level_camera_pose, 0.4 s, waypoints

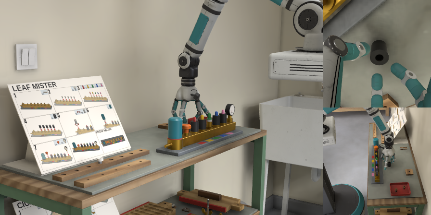R 111 367 1954, 0 100 0, -81 0 59, 43, tips 0 -30 146, 113 -36 129, 17 24 147, -17 24 147, -113 -36 129. Camera 441, 0 16 99, 100 -1 0
R528592739500600500419500559043t500500500i500500500m500500500r500500500l500500500

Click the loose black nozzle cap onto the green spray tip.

R527600739500600500419500559043
